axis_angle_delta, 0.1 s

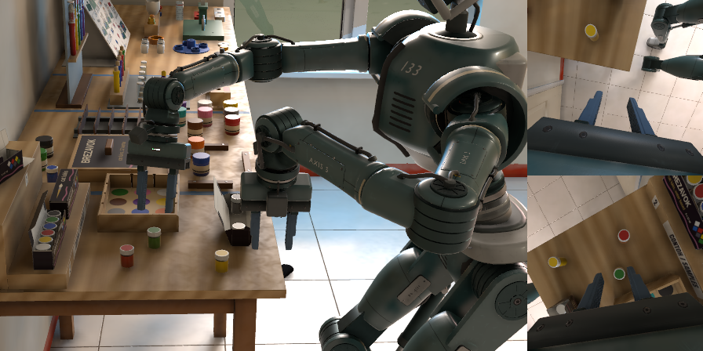R 578 41 92, 8 31 -95, 97 -26 0, 42. L 381 250 125, 0 -13 -99, -100 4 -1, 44. Base. Camera 536 1478 780, -10 -91 -40, -99 9 4

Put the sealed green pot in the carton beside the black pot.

right position: 0.2 -0.5 -1.2
